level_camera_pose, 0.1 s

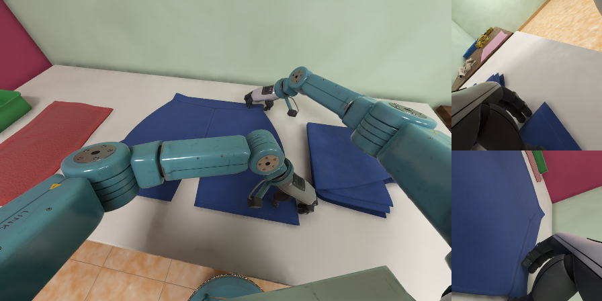R 132 471 597, 1 90 43, -97 -10 24, 50, tips 14 14 124, 21 79 126, 4 79 125. L 170 473 180, -1 100 0, -98 -1 19, 51, tips 15 -14 125, 21 -79 125, 4 -79 125. Base. Head -10 52. Camera 1288, 0 79 62, 100 0 0
R533618399501590543403490524050t500500500i500500500m500500500 L543618295499600500402499519051t500500500i500500500m500500500 B500500500 E500500

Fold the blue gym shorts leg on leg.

R533619399503591542403491525033t502514498i500491499m500495499 L542619295500600500402500519032t502484497i500510499m500504499
